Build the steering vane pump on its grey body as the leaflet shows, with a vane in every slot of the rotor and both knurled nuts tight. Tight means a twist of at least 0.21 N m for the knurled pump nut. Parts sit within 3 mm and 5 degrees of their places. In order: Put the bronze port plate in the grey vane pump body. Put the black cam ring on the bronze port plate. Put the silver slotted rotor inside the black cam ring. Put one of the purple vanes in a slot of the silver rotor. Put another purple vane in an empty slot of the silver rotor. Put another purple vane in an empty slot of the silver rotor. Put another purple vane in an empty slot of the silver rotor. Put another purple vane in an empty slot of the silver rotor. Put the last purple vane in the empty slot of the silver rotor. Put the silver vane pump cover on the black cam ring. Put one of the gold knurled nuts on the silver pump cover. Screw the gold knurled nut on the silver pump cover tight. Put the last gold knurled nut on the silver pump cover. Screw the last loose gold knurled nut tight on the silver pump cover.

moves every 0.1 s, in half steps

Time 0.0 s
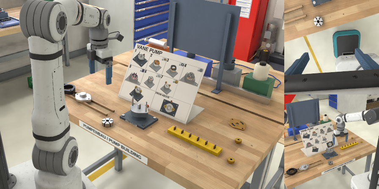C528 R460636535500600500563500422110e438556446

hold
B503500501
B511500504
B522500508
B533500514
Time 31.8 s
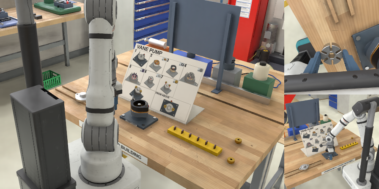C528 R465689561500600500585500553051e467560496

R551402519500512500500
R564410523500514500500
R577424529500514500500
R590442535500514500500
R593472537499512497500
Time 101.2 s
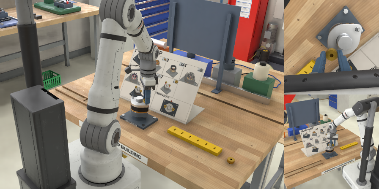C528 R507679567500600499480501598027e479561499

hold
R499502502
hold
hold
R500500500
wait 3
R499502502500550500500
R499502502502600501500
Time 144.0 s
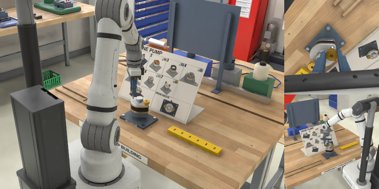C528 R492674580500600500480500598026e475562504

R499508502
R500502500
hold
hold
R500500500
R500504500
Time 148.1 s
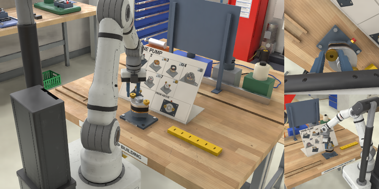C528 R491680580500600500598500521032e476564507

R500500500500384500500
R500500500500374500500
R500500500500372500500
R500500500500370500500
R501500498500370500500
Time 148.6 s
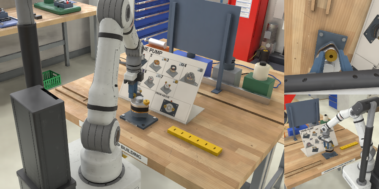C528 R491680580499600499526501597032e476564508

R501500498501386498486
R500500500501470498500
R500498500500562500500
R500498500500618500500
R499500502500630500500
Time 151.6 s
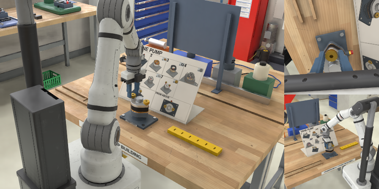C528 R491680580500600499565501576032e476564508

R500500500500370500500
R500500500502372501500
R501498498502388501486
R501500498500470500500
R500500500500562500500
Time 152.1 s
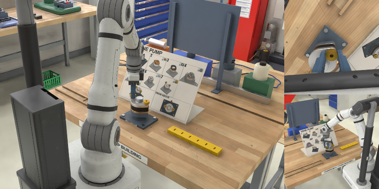C528 R492680580500600499501501600028e476564508

R499500502500618500500
R499500502500630500500
R499500502500630500500
R499500502500630500500
R499500502500632500500
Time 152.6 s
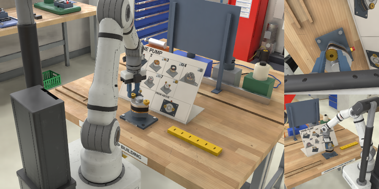C528 R491680580500600500590500544027e476564507

R499500502500616500515
R499500502500532500506
R499500502500438500500
R500500500500384500500
R500500500500372500500
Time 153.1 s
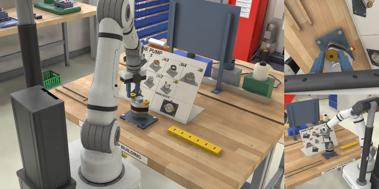C528 R491680580500600500581500559033e476564508

R500500500500370500500
R500500500500370500500
R500500500500370500500
R500500500500378500500
R500500500500420500500
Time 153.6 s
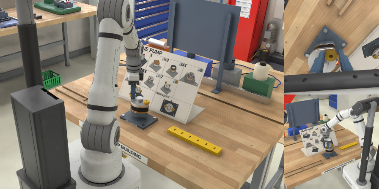C528 R491680580500600499485501599033e476564508

hold
hold
R500498500502500501500
hold
hold
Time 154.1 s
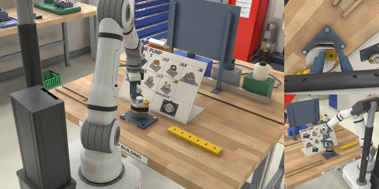C528 R491680580499600500479500598033e476564508

hold
R500500500498550499486
R501500498498600499500
R500500500500628500500
R499500502500630500500
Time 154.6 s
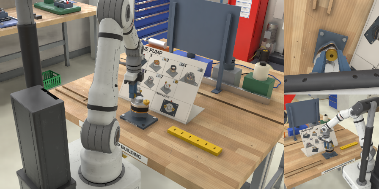C528 R491680580500600499543501590026e476564508

R499500502500630500500
R499500502500628500492
R499500502500628500500
R499500502500614500515
R499500502500532500506
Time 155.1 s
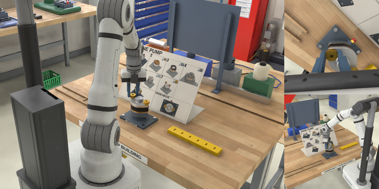C528 R491680580500600500599500515028e476564508

R499500502500438500500
R500500500500382500500
R500500500500370500500
R500500500500370500500
R500500500500370500500
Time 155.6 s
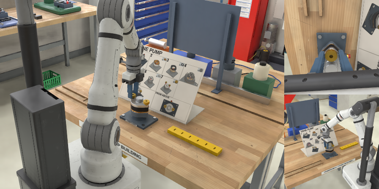C528 R491680580500600499546501589032e476564508

R500500500502372501500
R500500500502388501486
R501500498500470500500
R501498498500562500500
R500500500500616500500
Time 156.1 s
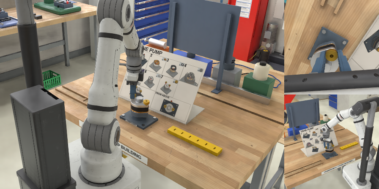C528 R492680580499600500522501598027e476564508

R499498502500630500500
R499498502500630500500
R499498502500630500500
R499498502500630500500
R499498502500614500515
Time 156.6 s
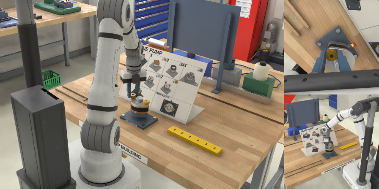C528 R491680580500600500597500523027e476564508

R499498502500530500506
R499498502500438500500
R500500500500384500500
R500500500500372500500
R500500500500370500500
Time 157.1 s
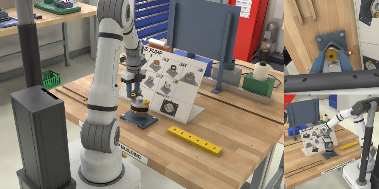C528 R491680580500600500573500568033e476564508

R500500500500370500500
R500500500500370500500
R500500500500388500486
R500500500500470500500
R500500500500562500500
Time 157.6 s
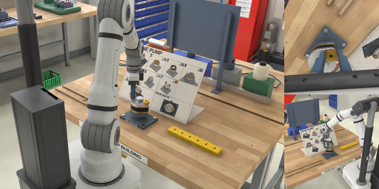C528 R491680580500600499494501600030e476564508

R500500500501618498500
R499500502501630498500
R499500502502632501500
R499500502502632501500
R499500502500632500500
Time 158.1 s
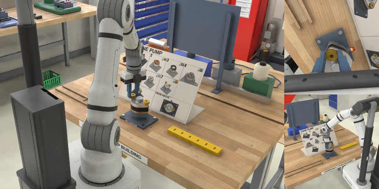C528 R491680580500600500590500543027e476564508

R499500502500612500514
R499500502500530500505
R499500502500438500500
R500500500500384500500
R500498500500372500500
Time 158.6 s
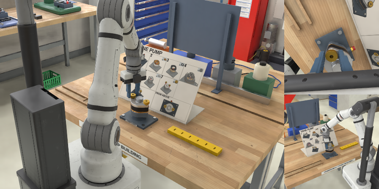C528 R491680580500600499587500550032e476564508

R500498500500370500500
R500500500500370500500
R501500498500370500500
R501500498502386501486
R500500500502470501500
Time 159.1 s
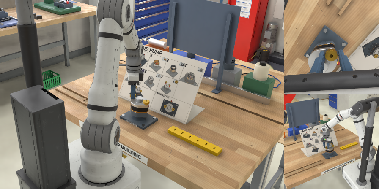C528 R491680580500600500490500599029e476564508

R500500500500562500500
R499500502500618500500
R499500502500630500500
R499500502500632500500
R499500502500630500500
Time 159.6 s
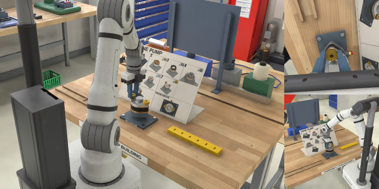C528 R491680580500600500578500563026e476564508

R499500502500630500500
R499500502500614500515
R499500502500530500506
R499500502500438500500
R499500502500384500500
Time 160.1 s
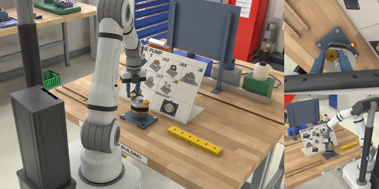C528 R491680580500600500592500540032e476564508

R500500500500372500500
R500498500500370500500
R500498500500370500500
R500500500500370500500
R500500500500386500486
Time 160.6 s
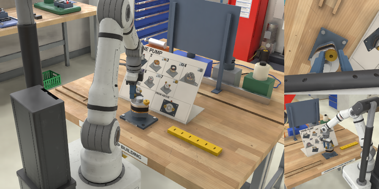C528 R491680580500600499504501600032e476564508

R500500500500470500500
R500500500500562500500
R499500502501618498500
R499500502501630498500
R499500502500632500500
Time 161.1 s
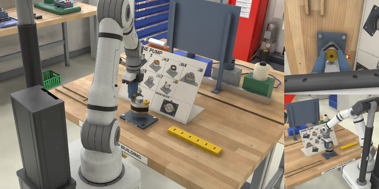C528 R491680580500600499562500579027e476564508

R499500502502632501500
R499500502502630501500
R500500500500614500515
R500500500500530500505
R500500500500438500500
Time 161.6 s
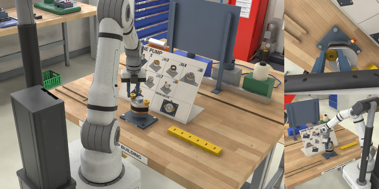C528 R491681580500600500598500521032e476564508

R500500500502384501500
R500498500500372500500
R500498500500370500500
R500500500500370500500
R500500500500370500500
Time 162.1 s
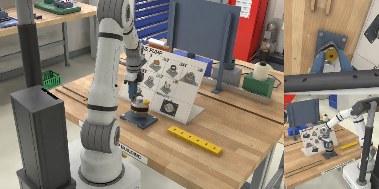C528 R491680580500600499526501597032e476564508

R500500500500378500500
R500500500500420500500
R500500500
hold
R500498500502500501500
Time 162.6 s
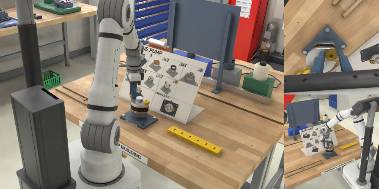C528 R491680580500600499480501598032e476564508

hold
R500500500500500500500
R500500500498526499486
R500500500500574500500
R498500499500614500500
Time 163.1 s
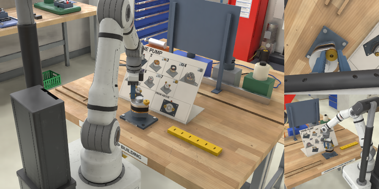C528 R492680580500600499500501600027e476564508

R499500502500628500500
R499500502500630500500
R499500502500630500500
R499500502500630500500
R499500502500628500500
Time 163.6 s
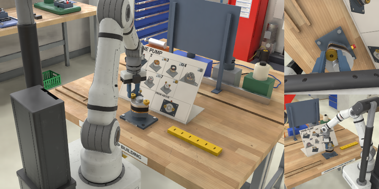C528 R491680580500600500594500533026e476564508

R499500502500576500515
R499500502500480500506
R499500502500404500500
R499500502500374500500
R500500500500370500500
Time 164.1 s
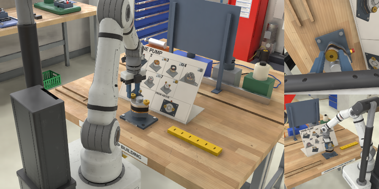C528 R491681580500600500573500568032e476564508

R500500500500370500500
R500500500500370500500
R500498500500370500500
R500498500500424500486
R500500500500520500500
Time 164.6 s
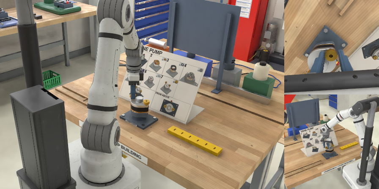C528 R491680580500600499493501600032e476564508

R500500500500596500500
R501500498500626500500
R499500502501630498500
R499500502501630498500
R499500502500630500500
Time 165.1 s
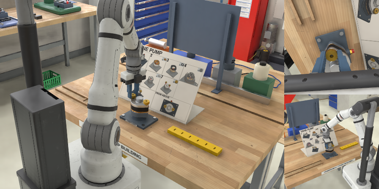C528 R491681580500600499584500554026e476564508

R499500502500630500500
R499500502500576500515
R499498502500480500506
R499498502502404501500
R499498502502374501500
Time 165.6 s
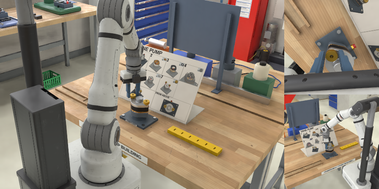C528 R491680580500600500587500550032e476564508

R501500498500370500500
R501500498501370498500
R500500500500370500500
R500500500500370500500
R500500500500424500486
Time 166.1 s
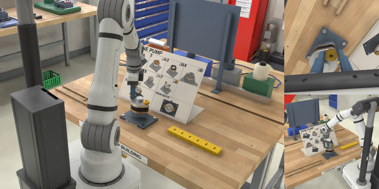C528 R491681580500600499494501600032e476564508

R500500500500520500500
R500500500500596500500
R499500502500626500500
R499500502500630500500
R499500502500632500500
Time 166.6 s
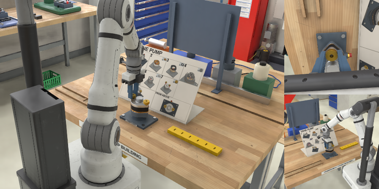C528 R491681580500600500561501579027e476564508

R499500502500632500500
R499500502500632500500
R499500502500578500514
R499500502500482500506
R499500502500404500500
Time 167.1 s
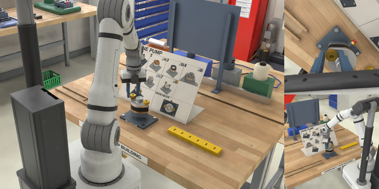C528 R491681580500600500595500530033e476564508

R500500500500374500500
R500498500500370500500
R500498500500370500500
R500500500500372500500
R500500500500372500500
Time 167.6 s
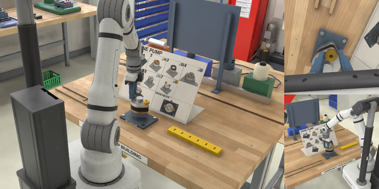C528 R491681580500600499515501599033e476564508

R500500500500424500486
R500500500500518500500
R500500500500596500500
R500500500500626500500
R499498502500630500500
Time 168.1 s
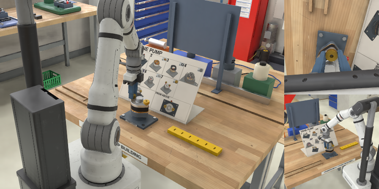C528 R491681580500600499553501585027e476564508

R499498502500630500500
R499498502500630500500
R499498502500630500500
R499498502500578500514
R499498502500482500505
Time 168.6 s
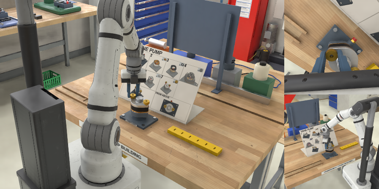C528 R491681580500600500599501513031e476564508

R499498502501404498500
R500500500501374498500
R501500498500370500500
R500500500500370500500
R500500500500372500500
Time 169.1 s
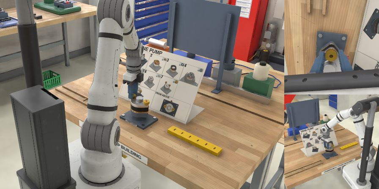C528 R491681580500600500546500589032e476564508

R500500500500372500500
R500500500500424500486
R500500500500518500500
R500500500500596500500
R499500502500626500500
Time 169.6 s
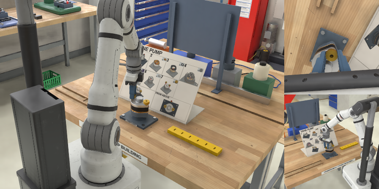C528 R491681580500600499532501595026e476564508

R499500502500630500500
R499500502500632500500
R499500502500632500500
R499500502500632500500
R499498502500578500514
